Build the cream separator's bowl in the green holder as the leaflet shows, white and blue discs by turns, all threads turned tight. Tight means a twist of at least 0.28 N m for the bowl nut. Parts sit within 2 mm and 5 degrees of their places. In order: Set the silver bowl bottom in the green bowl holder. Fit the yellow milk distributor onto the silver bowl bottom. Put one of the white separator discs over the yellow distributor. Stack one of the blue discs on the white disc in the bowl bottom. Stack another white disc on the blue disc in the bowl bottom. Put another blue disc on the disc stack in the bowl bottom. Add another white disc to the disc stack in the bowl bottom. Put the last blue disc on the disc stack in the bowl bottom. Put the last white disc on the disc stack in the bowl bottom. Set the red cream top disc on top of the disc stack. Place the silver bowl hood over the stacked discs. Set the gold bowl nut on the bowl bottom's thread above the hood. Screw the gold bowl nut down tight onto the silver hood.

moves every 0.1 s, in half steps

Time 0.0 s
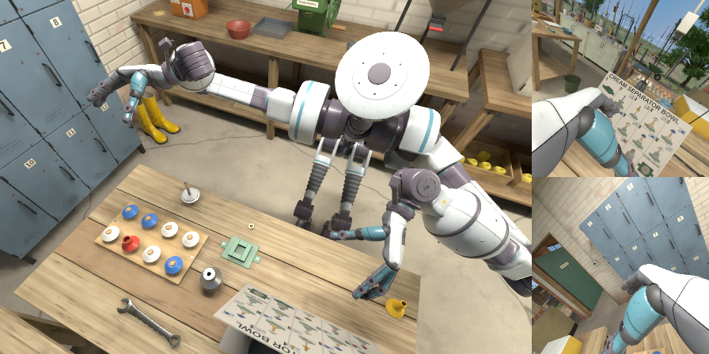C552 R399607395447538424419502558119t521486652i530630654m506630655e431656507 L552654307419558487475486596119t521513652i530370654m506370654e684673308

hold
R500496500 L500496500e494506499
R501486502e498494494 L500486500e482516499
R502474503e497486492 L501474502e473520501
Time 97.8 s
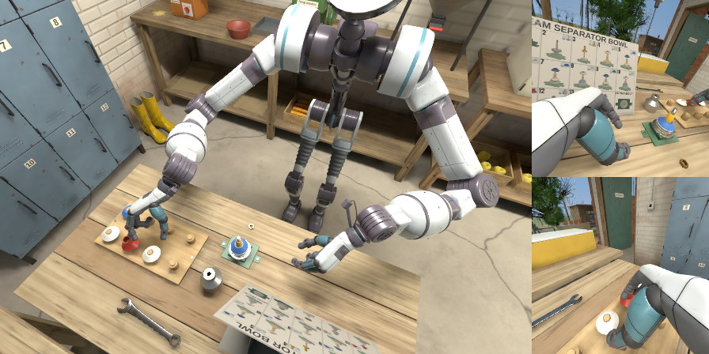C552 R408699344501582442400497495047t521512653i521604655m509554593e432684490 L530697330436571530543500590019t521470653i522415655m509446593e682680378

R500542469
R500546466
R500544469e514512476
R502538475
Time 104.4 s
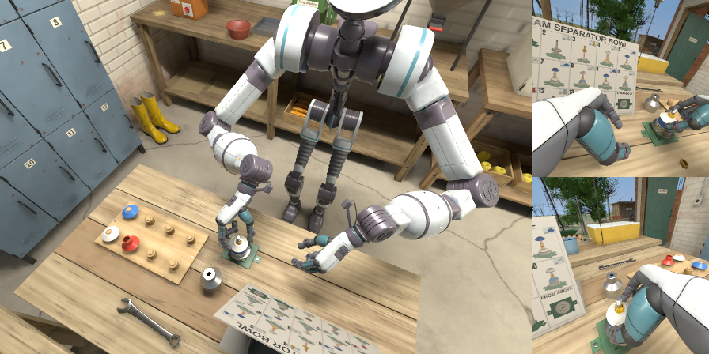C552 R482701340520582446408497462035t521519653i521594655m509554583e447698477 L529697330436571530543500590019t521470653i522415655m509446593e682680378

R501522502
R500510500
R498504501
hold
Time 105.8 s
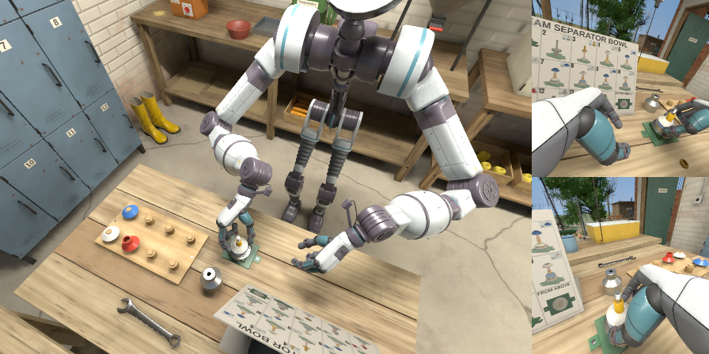C552 R482704340520582446408497462037t521518653i521596655m509554583e447699479 L529697330436571530543500590019t521470653i522415655m509446593e682680378

Rt500492500i500509500m500500505
Rt500495500m500500507
Rm500500507
hold
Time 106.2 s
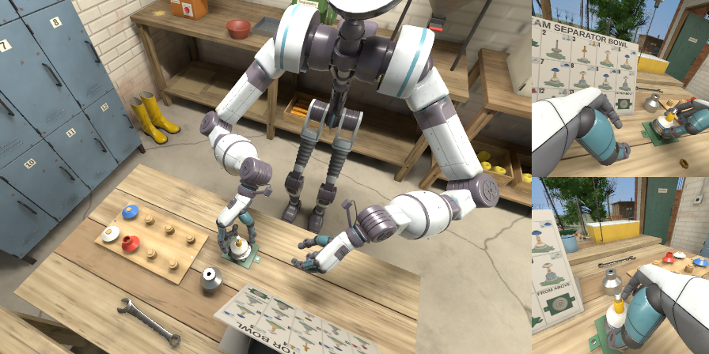C552 R482704340520582446408497462048t521511653i521605655m509554590e447699479 L529697330436571530543500590019t521470653i522415655m509446593e682680378

Rm500500503
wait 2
R500496503
R498484510
R492466522
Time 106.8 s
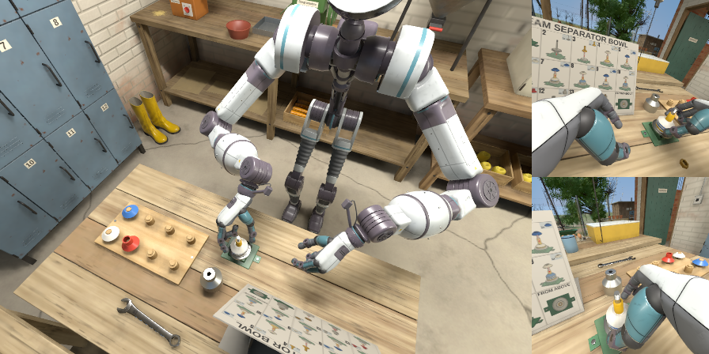C552 R482703341520582446408497462048t521511653i521605655m509554593e447699479 L529697330436571530543500590019t521470653i522415655m509446593e682680378

R487446534e473478515
R477440545e465472521
R463442546501502502500e463468531
R446460545501504502500e463470543
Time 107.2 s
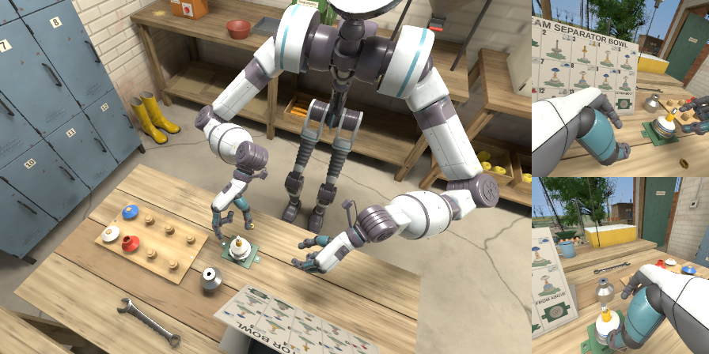C552 R477692349520582446408497462048t521511653i521605655m509554593e441694484 L530698330436571530543500590019t521470653i522415655m509446593e682680378

R428476539500506500500e464466553
R413496539502508499500e463468565
R400496539500510500500e462462570
R395502540500510500500e463460575
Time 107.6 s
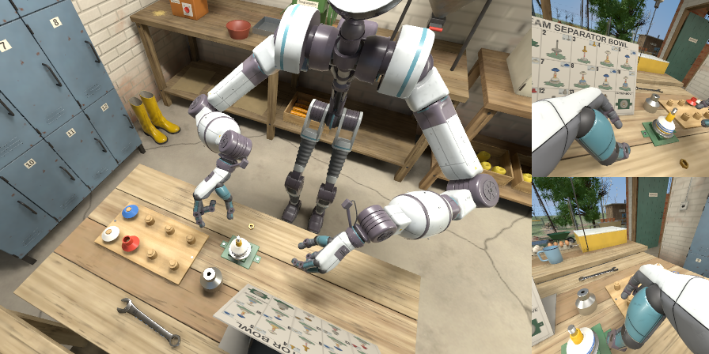C552 R460689357517582445406497467048t521511653i521605655m509554593e434687496 L530697330436571530543500590019t521470653i522415655m509446593e682680378

R394502541498510501500e466456575
R394504541500510500500e470454574
R391504541500510500500e475452570
R393504540500510500500e477452566
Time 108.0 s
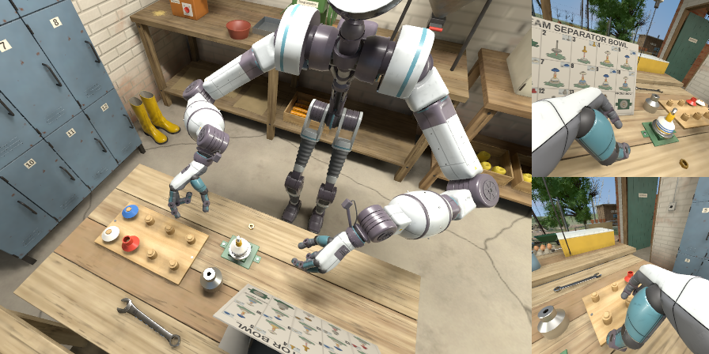C552 R439690365513582444404497473048t521511653i521605655m509554593e427678511 L530697330436571530543500590019t521470653i522415655m509446593e682680378

R394508541501510502500e479452562
R394506541501510502500e480452558
R393506540498510501500e485452554
R395508540498512501500e487454550
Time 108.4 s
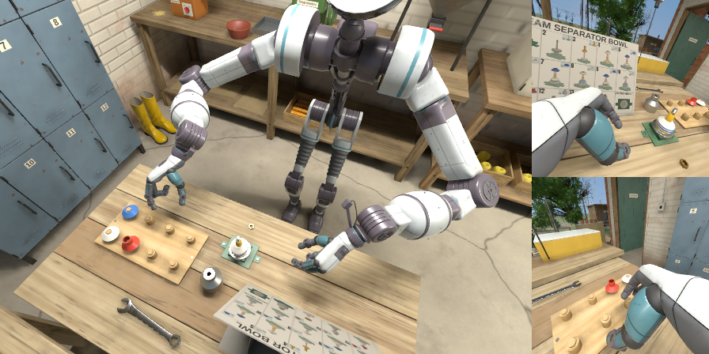C552 R417692373509582443402497480048t521511653i521605655m509554593e423668523 L530697330436571530543500590019t521470653i522415655m509446593e682680378

R394508541500512500500
R393510540500510500500
R393510540501510502500
R397512539501510502500e491462530
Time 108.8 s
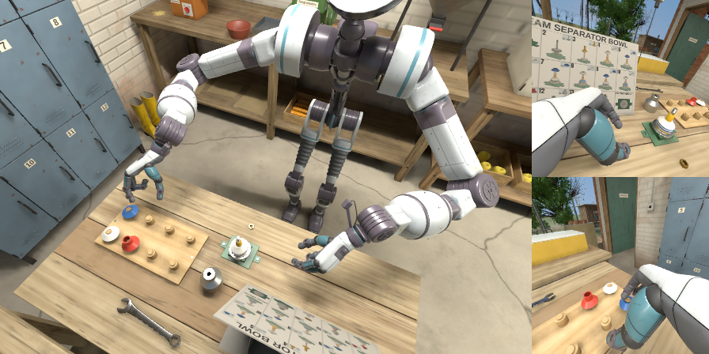C552 R395694380505582443401497487048t521511653i521605655m509554593e421659531 L530697330436571530543500590019t521470653i522415655m509446593e682680378

R404510535498510501500e492464525
R423508530498508501500
R447506521
R471502511501504502500
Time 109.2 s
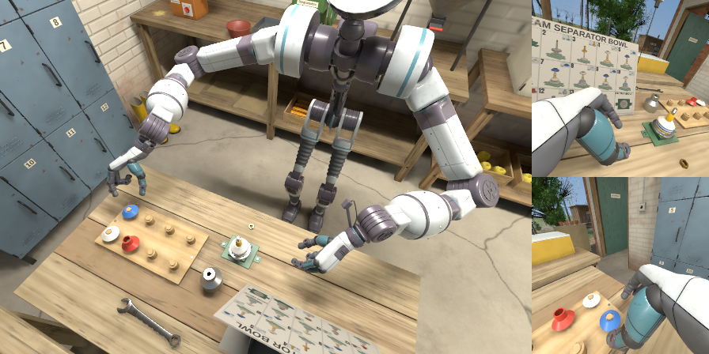C552 R378696386502582442400497492048t521511653i521605655m509554593e420653535 L529697330436571530543500590019t521470653i522415655m509446593e682680378

R488502505
hold
hold
hold
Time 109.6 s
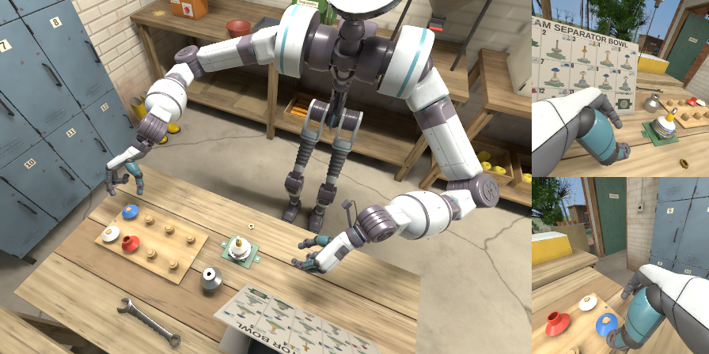C552 R377696387501582443400497493048t521511653i521605655m509554593e420653535 L530697330436571530543500590019t521470653i522415655m509446593e682680377

hold
R500506497i500499500
R501514492
R500526484
R498536478
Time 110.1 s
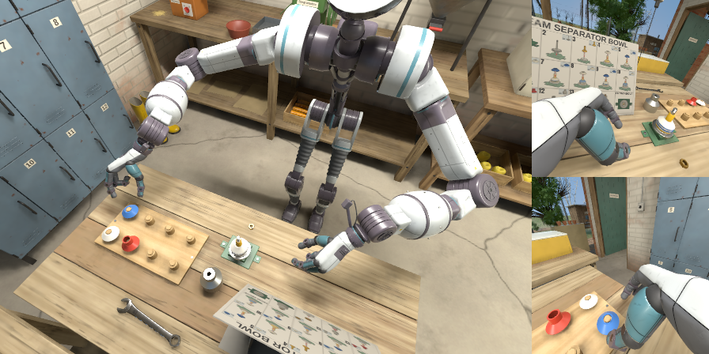C552 R377698385501582443400497493048t521511653i521604655m509554593e421657533 L530697330436571530543500590019t521470653i522415655m509446593e682680377

R500548474
R501550470
R500546472
R501538476e510532474
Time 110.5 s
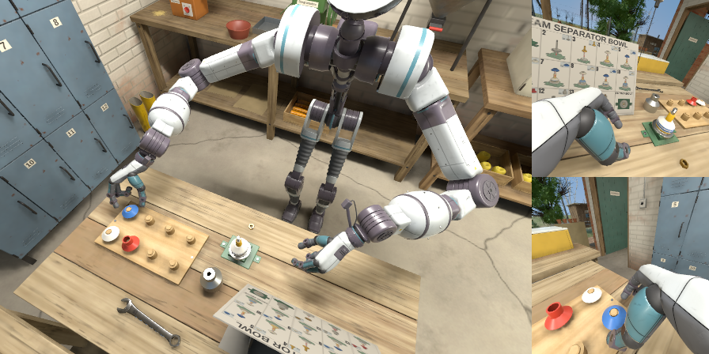C552 R377708380502582443400497493048t521511653i521604655m509554593e423666527 L529697330436571530543500590019t521470653i522415655m509446593e682680377

R500528482e506518482
R501518489e505512488
hold
R502504499
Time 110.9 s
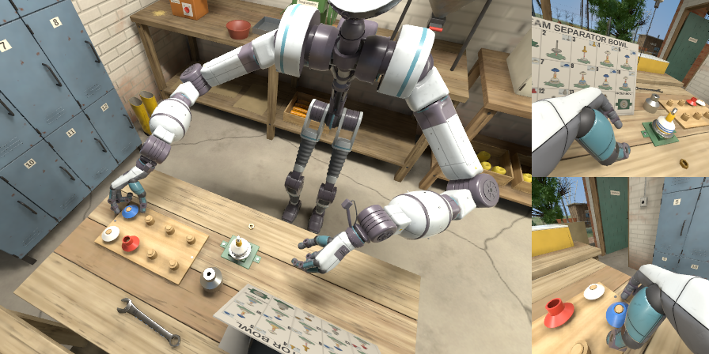C552 R377712377501582443400497493048t521511653i521604655m509554593e424669524 L529697330436571530543500590019t521470653i522415655m509446593e682680378

hold
hold
hold
Rt500504500i500497500
Rt500507500i500493500
